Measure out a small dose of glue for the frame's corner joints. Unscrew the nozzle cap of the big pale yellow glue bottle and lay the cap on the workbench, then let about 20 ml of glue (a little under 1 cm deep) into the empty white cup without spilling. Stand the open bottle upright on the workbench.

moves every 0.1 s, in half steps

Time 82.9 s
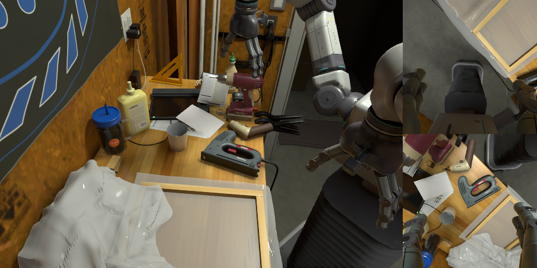C541 R531595443500600500561499421126t500425646i512574647m488574647e600567500 L569600329500600500439500579126t500575645i512426647m488426647e655563298

R504496499 L504498499
R504498499
R501502496496496499500e495498497
R497512486490488494500e493498496
R493520477481482490500e488496494
R487528470474476487500e486498493
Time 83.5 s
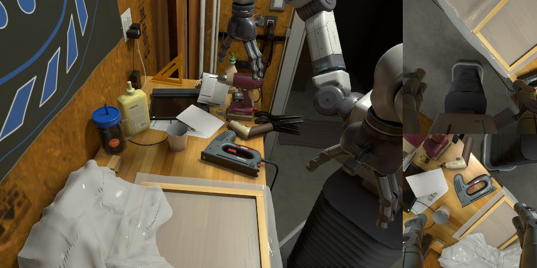C541 R530598440505600493567492426126t500425646i512574647m488574647e599567500 L569600329500600500439500579126t500575645i512426647m488426647e655563298

R482532465467472489500e486498493
R474536461458472489500e484498491
R464536459449474493500e484496491
R453538464444478499500e481496490 L504496501
R440536473442486507500e481496490
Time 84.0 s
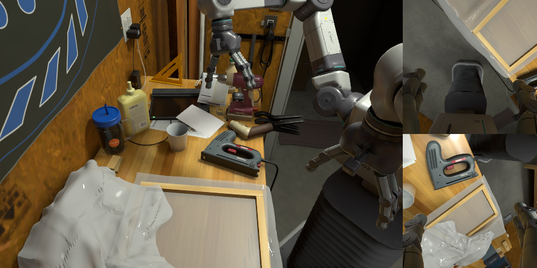C541 R521607430517589459580463453126t500425646i512574647m488574647e595566498 L568600329500600500439500579126t500575645i512426647m488426647e655563298

R423534485442494514500e479498490
R407536505444504523500e479498490
R398540528451516530500e481498490
R389546552461526536500e483498490
R387552580472534539500e481498490
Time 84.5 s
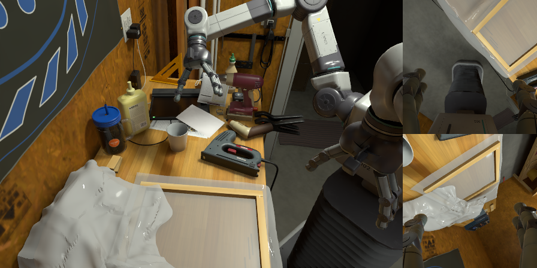C541 R499616431501566425585460466126t500425646i512574647m488574647e591565495 L568600329500600500439500579126t500575645i512426647m488426647e655563298

R394556603486538538500e484498491
R409558622496542536500e486498491
R424560635505542532500e488500491
R442560639513540528500e488500493
R462552628517536521500e490498494
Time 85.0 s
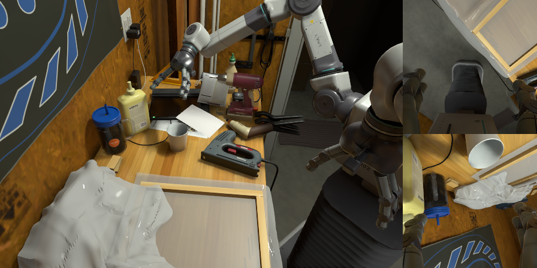C541 R472633464454555430577485438126t500425646i512574647m488574647e588565493 L568600329500600500439500579126t500575645i512426647m488426647e655563298

R477542614518530514500e490498494
R488532591515524511500e490498494
R496520563512516507500e493500496
R500510535507510504500e495500497
R503502514e496502499
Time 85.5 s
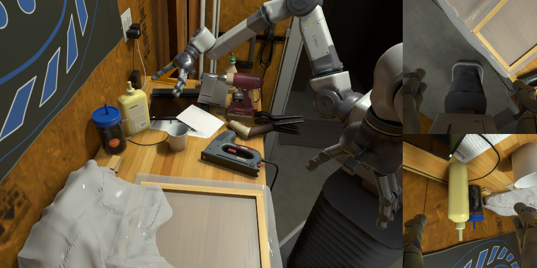C541 R468642486437557447565500424126t500425646i512574647m488574647e587564492 L569600329500600500439500579126t500575645i512426647m488426647e655563298

Re496502499
hold
hold
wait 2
R504494499
R505492497
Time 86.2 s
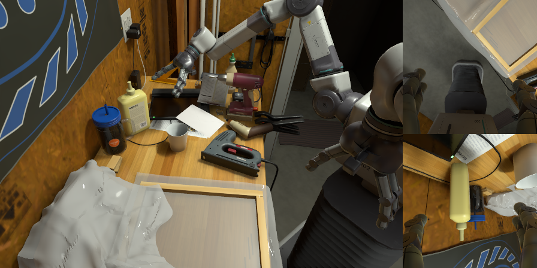C541 R468642486437557447564500423126t500425646i512574647m488574647e587564492 L568600329500600500439500579126t500575645i512426647m488426647e655563298

hold
hold
hold
R466518494t500504500i500496500m500496500e469536526
R427542486502498500500t500505500i500495500m500495500e434562534
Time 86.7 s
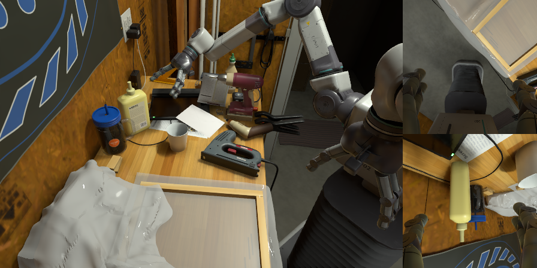C541 R463644485437557447565500424126t500427646i512571647m488571647e586566493 L569600329500600500439500579126t500575645i512426647m488426647e655563298

R408560476500498500500e413572524
R414560467500498500500t500504500i500496500m500496500
R426558454t500504500i500496500m500496500
R436552447i500496500m500496500
R450544452t500503500i500496500m500496500
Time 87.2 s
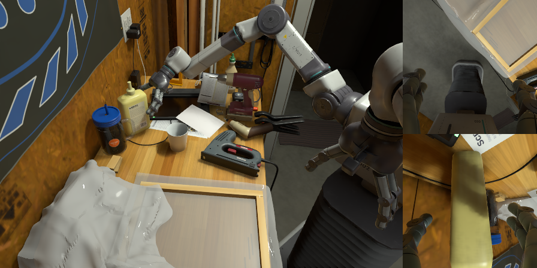C541 R443660475439558446566499425114t500434646i512564647m488564647e567582497 L568600329500600500439500579126t500575645i512426647m488426647e656563298

R460534462t500503500i500496500m500496500
R479518478i500496500m500496500
R494504491t500503500i500496500m500496500
Rt500503500i500496500m500496500
Rt500503500i500496500m500496500
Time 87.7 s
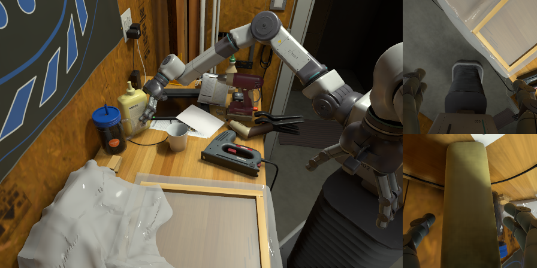C541 R438664471438557446566500425103t500438646i512558647m488558647e562588497 L569600329500600500439500579126t500575645i512426647m488426647e656563298

Rt500503500i500496500m500496500
Rt500503500i500496500m500496500
Rt500503500i500496500m500496500
Rt500503500i500496500m500496500
Rt500503500i500496500m500496500
Rt500504500i500496500m500496500
Rt500504500i500496500m500496500
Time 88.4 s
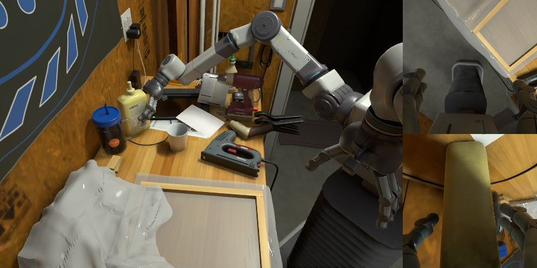C541 R438664471438557446566500425090t500444646i512551647m488551647e562588496 L568600329500600500439500579126t500575645i512426647m488426647e656563298

Rt500504500i500496500m500496500
Rt500504500i500496500m500496500
Rt500504500i500496500m500496500
Rt500504500i500496500m500496500
Rt500504500i500495500m500495500
Ri500495500m500495500
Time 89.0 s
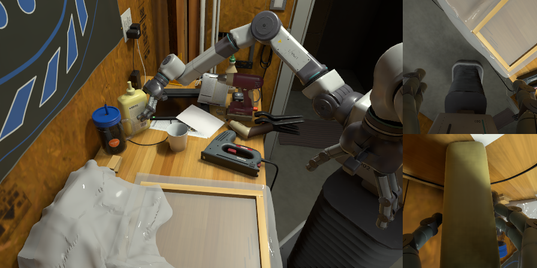C541 R438664471438557446566500425075t500452646i512544647m488544647e562588496 L568600329500600500439500579126t500575645i512426647m488426647e656563298

Rt500503500i500495500m500495500
Rt500503500i500495500m500495500
Rt500504500i500495500m500495500
Ri500495500m500495500
Rt500504500i500495500m500495500
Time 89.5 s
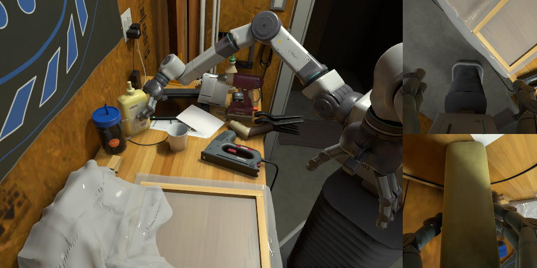C541 R438664471438557446566500425064t500456646i512537647m488537647e562588496 L568600329500600500439500579126t500575645i512426647m488426647e656563298

Rt500504500i500495500m500495500
Rt500504500i500495500m500495500
Rt500505500i500495500m500495500
Rt500505500i500500499m500500499
Rt500505500i500501500m500501500
Rt500507499i500494499m500494499
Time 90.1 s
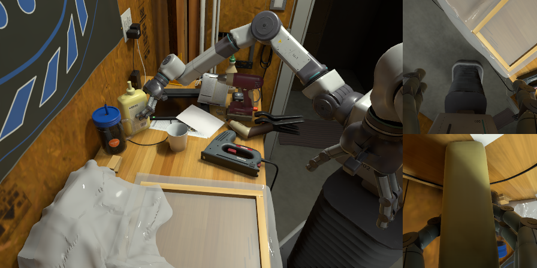C541 R438664471438557446566500425054t500462646i512533647m488533647e562588496 L569600329500600500439500579126t500575645i512426647m488426647e656563298

Rt500521495i500480496m500480496
Rt500534487i500469490m500469490
Rt500538484i500467488m500467488
Rt500539483i500467488m500467488
Rt500538484
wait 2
R505492503
hold
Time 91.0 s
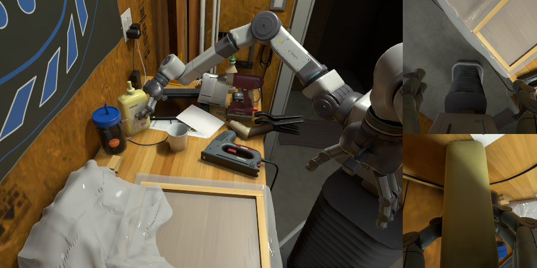C541 R438664471438558446566500425047t500466645i512530646m488530646e562588496 L568600329500600500439500579126t500575645i512426647m488426647e656563298

hold
hold
hold
R511464504 L482500529t500494500i500506500m500506500
R519432510 L461502560t500489500i500511500m500511500
R531404519e530442479 L451502579t500488500i500512500m500512500
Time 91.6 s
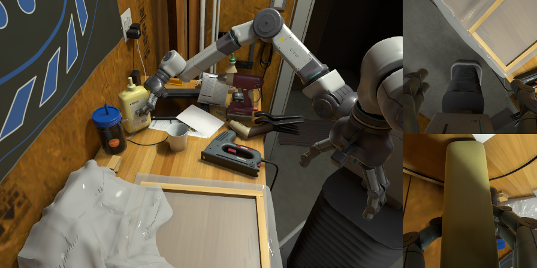C541 R439658472438557446565500424047t500466645i512530646m488530646e564584496 L564601335500600500439500579120t500569646i512432647m488432647e651564302

R548400520500496500500e538436479 L451502579t500490500i500511500m500511500
R567408497500490500500e547438483 L452502577t500493500i500511500m500511500
R581424469500484500500 L455502572500508502500t500495500i500511500m500511500
R590454444500480500500e558472511 L473502543500542502500t500495500i500511500m500511500
R587470433500478500500e559496533 L491498514500580502500t500494500i500511500m500511500
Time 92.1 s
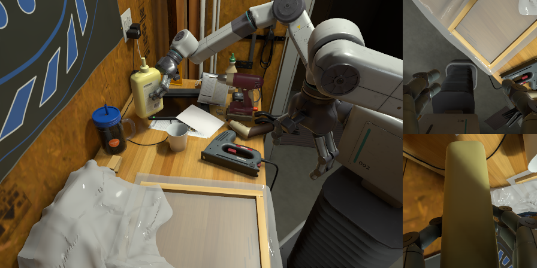C541 R456640469443557441572500431047t500466645i512530646m488530646e579570493 L552602353501600500448501585091t500557646i512449647m488449647e636568317

R589478424500476500500e555510543 L502496500500602502500t500492500i500511500m500511500
R587478424500476500500e548512538 L506498499500608500500t500492500i500511500m500511500
R587482422500474500500e541518536 L506498499500610500500t500491500i500512500m500512500
R584484419500474498500e534528539 L504498499500610500500t500491500i500510500m500510500
R581486415500474498500e524526531 L504496499500608500500t500491500i500505500m500505500
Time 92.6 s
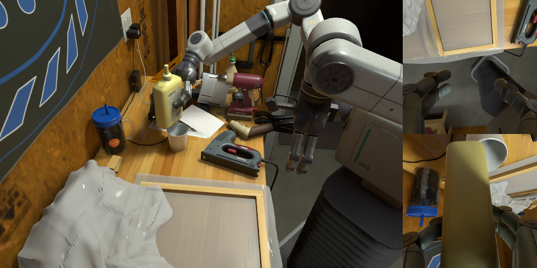C541 R477636449457558430585500447047t500466645i512530646m488530646e593573504 L552602353500600500538500593063t500545646i512465647m488465647e634571315

R577490414500476500500e516522523 L504496499500606500500t500491500i500504500m500504500
R575494409500476500500e506520517 L504498499502608500500t500490500
R569494408498476500500e496514509 L505498497502608500500t500492498i500509498m500509498
R567496410498476500500 L506498499500606500500t500498500i500501500m500501500
R571498408500476500500 L504498499500602502500t500495499i500502499m500502499
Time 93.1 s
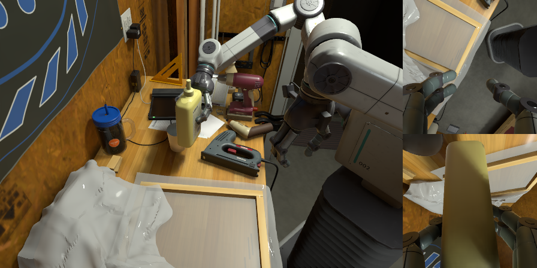C541 R495636425473557423594499466047t500466645i512530646m488530646e597576507 L552602353500600500597500523044t500533645i512472646m488472646e632574313

R567498410500478500500 L504498501500564502500t500499501i500496501m500496501
R569498406500478500500 L506498501500528500500t500499500
R567498408500478500500
R569496408500476500500 Li500499500m500499500
R567496410498476500500 L504496499
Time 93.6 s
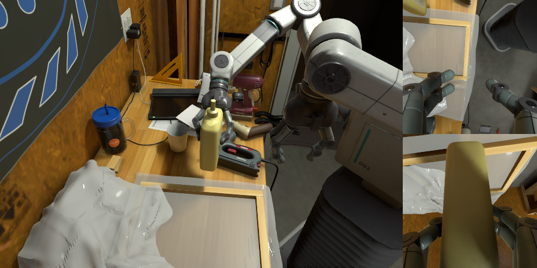C541 R512637402488558419599500485047t500466645i512530646m488530646e592576506 L552602353500600500600500494046t500532645i512469647m488469647e631575313

R571498408498476500500e453502482
R571502408500478500500
R571506410500478500500
R574512413498478500500
R573518417498478500500
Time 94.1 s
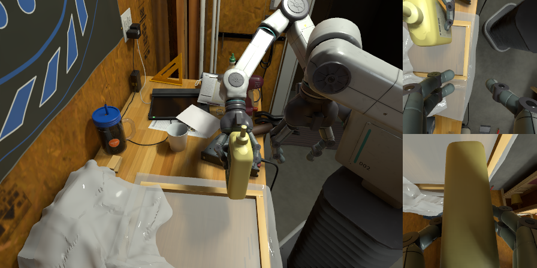C541 R530639378505558419600500506047t500466645i512530646m488530646e579577501 L552602353500600500600500494046t500532645i512469647m488469647e631575313

R574524421500478500500
R575528423500478500500
R575530425498478500500
R572528430498480500500
R549518456500488500500
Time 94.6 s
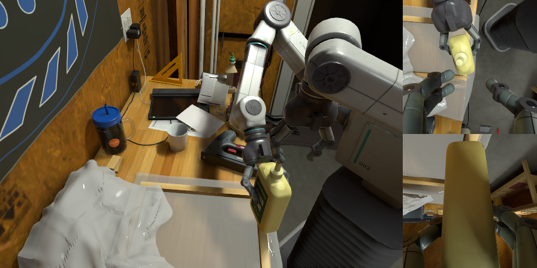C541 R549647358521558421597500525047t500466645i512530646m488530646e562581490 L552602353500600500600500494046t500532645i512469647m488469647e631575313

R521504483
hold
hold
hold
hold
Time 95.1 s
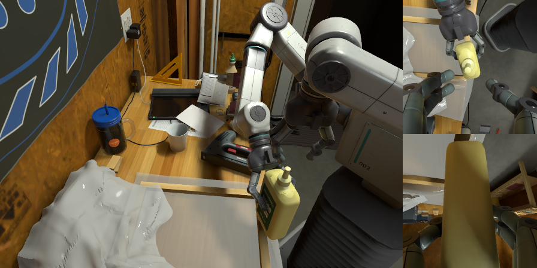C541 R551649356522558421596499527047t500466645i512530646m488530646e560581488 L552601354500600500600500494046t500532645i512469647m488469647e631575313

R501496498 L505498497
R501498498 L507496496
hold
R502496501
hold
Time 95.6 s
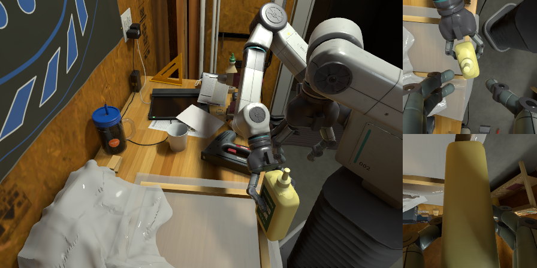C541 R551649355522558421596499527047t500466645i512530646m488530646e559581488 L552601353500600500600500494046t500532645i512469647m488469647e631575313

hold
L500532502e498508492
L499566504
L499582502
L500572502
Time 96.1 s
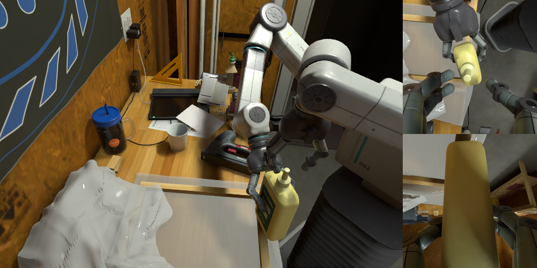C541 R551649355522558421596499527047t500466645i512530646m488530646e559581488 L551610354500600500600500494046t500532645i512469647m488469647e631577309

L502562500
L504548501
L504526501
hold
hold
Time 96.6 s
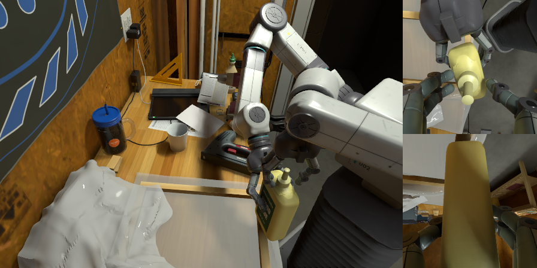C541 R551649355522558421596499527047t500466645i512530646m488530646e560581488 L551623354500600500600500494046t500532645i512469647m488469647e630581305

hold
hold
hold
L504496501
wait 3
L504496499500506500500t500495500i500505500m500505500
L502496501500510500500
L502498501t500495500i500505500m500505500
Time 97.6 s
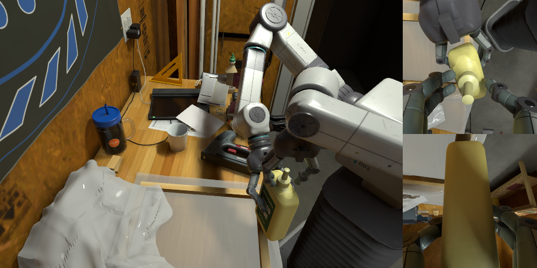C541 R551649355522558421596499527047t500466645i512530646m488530646e559581488 L551623354500600500600500491040t500529645i512472647m488472647e630581305

Lt500495500i500505500m500505500
Lt500495500i500505500m500505500
Lt500495500i500505500m500505500
Lt500495500i500505500m500505500
Lt500495500i500505500m500505500
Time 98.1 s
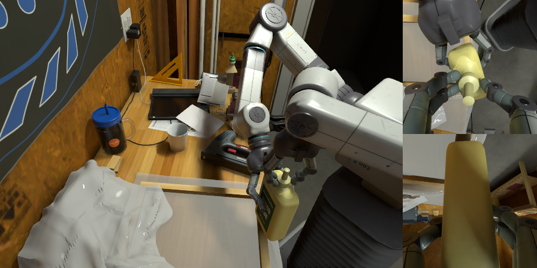C541 R551649355522558421596499527047t500466645i512530646m488530646e559581488 L551623354500600500599500490027t500522646i512479647m488478647e630581305

Lt500499500i500505500m500505500
Lt500493497i500505498m500506498
Lt500478491i500516494m500516494
Lt500466481i500525488m500526488
Lt500464478i500528486m500528486
Lt500464479i500529487m500530486
hold
Lt500465480
L500496500
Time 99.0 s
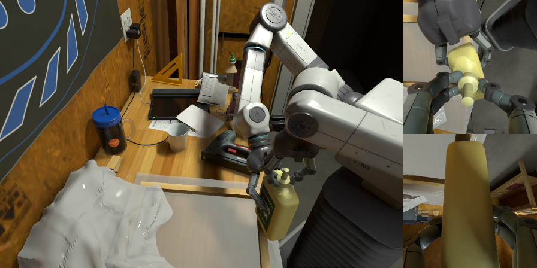C541 R551649355522558421596499527047t500466645i512530646m488530646e559581488 L551623354500600500599500490021t500519644i512482646m488481646e630581305

L496496501500498500500
L496496499498486500500
L500496498498474500500
L503496497500466500500e500494508
L503496497500464502500
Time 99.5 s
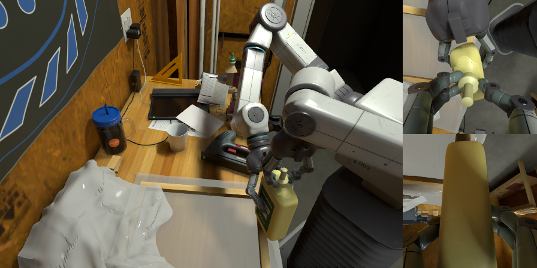C541 R550649355523558422596499527047t500466645i512529646m488529646e559581487 L550623354501600500600499501020t500519644i512482646m488481647e630581307

R504494501499500502500 L503496497500462502500
Re499498496 L503496497500458500500
L503496497500456500500
R504496501 L506496499498456500500
Rt500540484i500470490m500470490 L510496500498456500500
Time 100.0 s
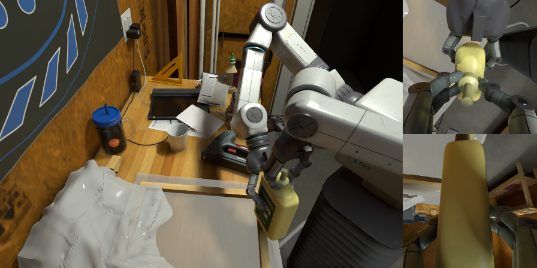C541 R551649355525557422596499529047t500465645i512528645m488528646e559581487 L550623354500600500593500536020t500519644i512483646m488481647e631579307

L511496502500458500500
L509496502500472500500
L506496501500486500500
hold
hold
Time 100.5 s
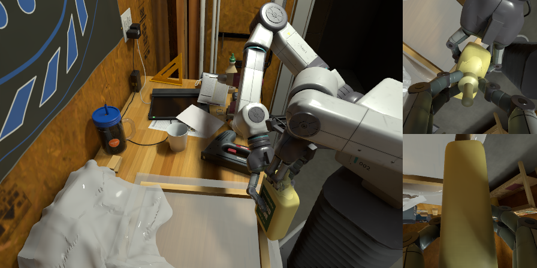C541 R551649355523557421596500528047t500465645i512529646m488529646e560581488 L551623354500600500584500554020t500519644i512482646m488481647e631578307

L506496501500458500500
L506496501500414500500e505486513
L506496499500392500500
L504494501500390500500
Rt500538485i500468489m500468489 L504494501500390502500e506484517
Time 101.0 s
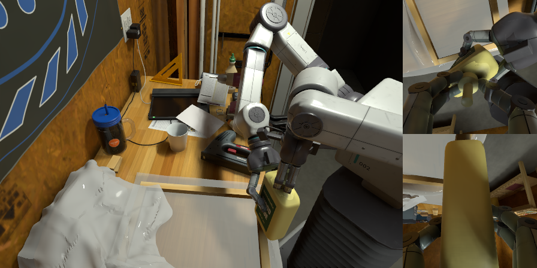C541 R551649355522557421596500527047t500466645i512530646m488530646e560581488 L551623354500600500532500595020t500519644i512482646m488481647e633575309

L504496499500390502500
L506496499500390500500
L506494501500390500500e505484519
L504494501500388500500
L504494501500390502500e507482523
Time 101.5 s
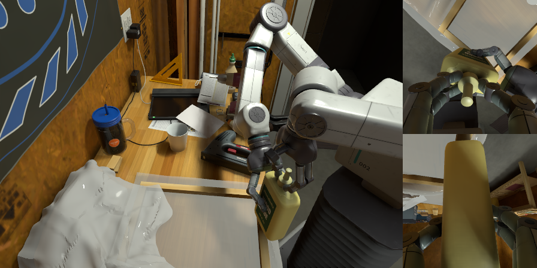C541 R551649355522558421596500527047t500466645i512530646m488530647e560581488 L551623354500600499448501586020t500519644i512482646m488481647e636570313

L506496499500388500500
L506496499500390500500e501494512
R502494500 L504494501500390500500
L504494501500388502500e495502503
L506496501500390502500e494504501
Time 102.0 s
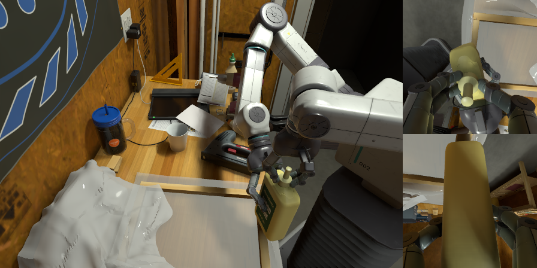C541 R551649355522557421596500527047t500466645i512530646m488530647e560581488 L551622354500600499400500495020t500519644i512482646m488481647e638567316

L506496499500390500500e493508497
L504496499500388500500
L504496501500390500500e493504504
L504496501498390500500t500466481i500528486m500531485e493508497
L504494499500390500500
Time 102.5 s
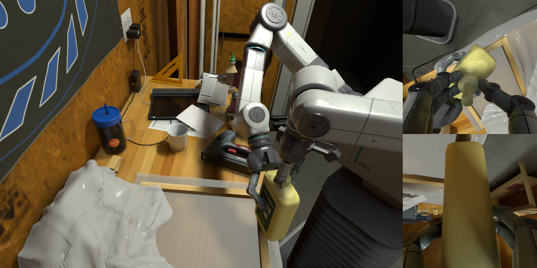C541 R551649355522557421596500527047t500466645i512530647m488530647e560581488 L551622354500600500440500420020t500519644i512482646m488481647e638567316

L504494499500392502500e496504501
L506496501500390502500e496504501
L506496499500390500500e493508497
L504494499500394500500
L504492501498432500500
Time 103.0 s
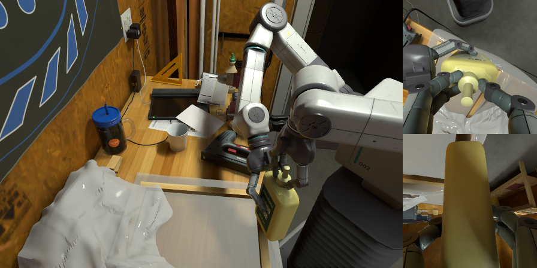C541 R550649355522557421596500527047t500466645i512530646m488530647e560581488 L551622354500600500539500408020t500519644i512482646m488481647e638567316

L504488501
L504488501500496500500t500468483i500527487m500529486
L504494499t500473487i500522490m500525489
Lt500476489i500520491m500523490
hold
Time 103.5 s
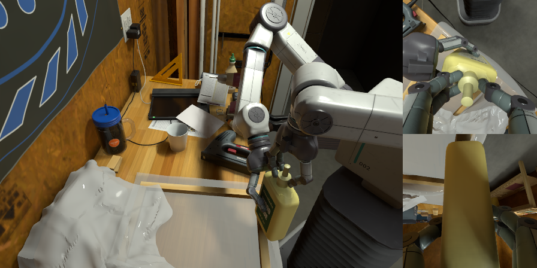C541 R551649355523557421596500527047t500466645i512530646m488530647e559581488 L551621354501600500551499414021t500519644i512482646m488481647e638566317

L504494499
L504480499
Ri500468488m500467487 L504462501
L504446501
R501492504 L504440501500508500500
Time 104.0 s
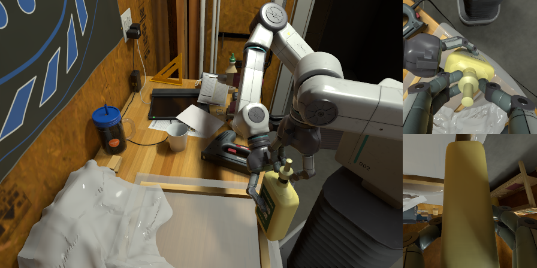C541 R551649355523557421596500527047t500466645i512530646m488530646e560581488 L551615354500600500551499414021t500519645i512482646m488481647e638565319

R490478521503506503500 L504458499500542500500
R478460540508512508500 L504480499500582500500
R468442559511518514500 L506496499500602500500
R461434569514520515500e593452528 L506498499500606500500t500472486i500523489m500526488
R456434576514522517500e586472533 L506498499500606500500t500468484i500526488m500528487
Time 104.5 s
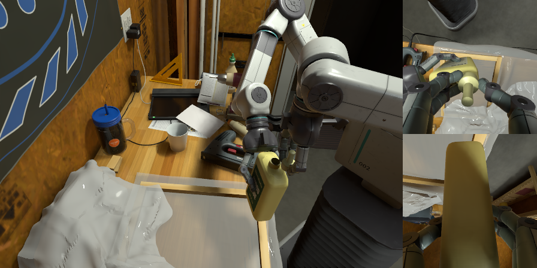C541 R545641364511563423598504518047t500466645i512530646m488530646e576572493 L551610354500600500496500400021t500519645i512482646m488481647e636568317

R453442579516522517500e576488534 L504496501500606500500t500465481i500528486m500531485
R448454586517524519500e567498534 L502498500500610500500
R447470588517526519500e558506528 L502498500500610500500t500466481
R443480591517528519500e549510526 L504496499500610500500
R445488591519526518500e540512523 L506498499500606500500
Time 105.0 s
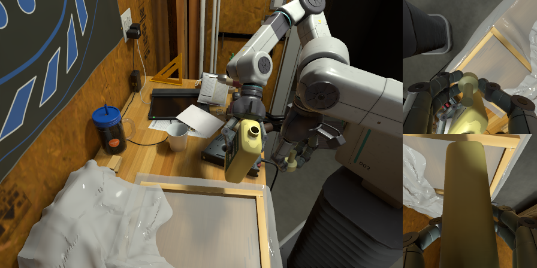C541 R530631388484573434598519497047t500466645i512530646m488530646e594572503 L551609354500600500411500454020t500519645i512482646m488481646e634572314

R445490591519526520500e534514523 L506498499500606500500
R447492588519526520500e527516520 L504498501500606500500
R445490589519528520500e521518520 L504498501500608500500
R445492589519528520500e514520517 L504496499500608500500
R445496589519528520500e510522518 L504496499500608500500
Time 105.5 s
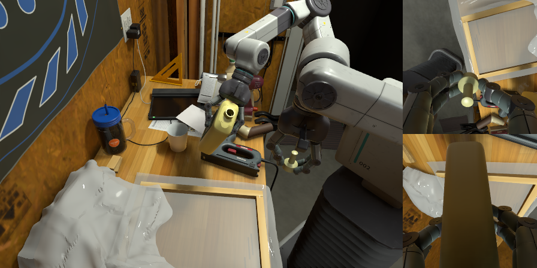C541 R514631411458577453591537479047t500466645i512530646m488530646e602577509 L551609354500600500411500546020t500519645i512482646m488481646e632575311

R445500589519526520500e504524518 L504498499500608500500
R445506589519526520500e498528519 L504498499500608500500
R445510589519526520500e492532518 L504496499500608500500
R446512586519526520500e488530517 L506496501500606500500
R445512589519526520500e493510506 L506498499500610500500
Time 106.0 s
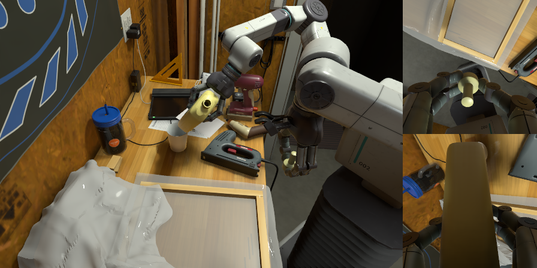C541 R499634434437574476577555467047t500466645i512530646m488530646e603585515 L551610354500600500485500599020t500519645i512482646m488481646e630579310

R451510579517524519500e495496497 L504496499500608500500
R457510572514522517500e489502498 L504500501500604500500
R466506557513518513500e485504499 L499510515503578505500
R471504550511516512500e487496495 L492524528509554510500
R477504540511514510500 L489532533511538514500t500468483i500527487m500529485
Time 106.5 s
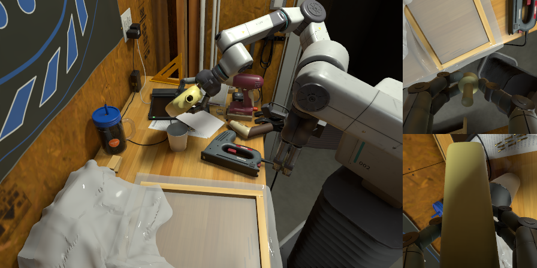C541 R487638452426567497563568462047t500466645i512530646m488530646e602585515 L549612357497600503558500581020t500519645i512482646m488481646e628582308

R481500533508510508500 L489532533512534516500t500473487i500522490m500525488
R486500528508508506500 L490532535512534516500t500476490i500520492m500523490
R491498523506506507500 L490532535512534516500
R495498515503506505500 L488534538511534514500t500475489
R498496509503504503500 L486536538511534514500
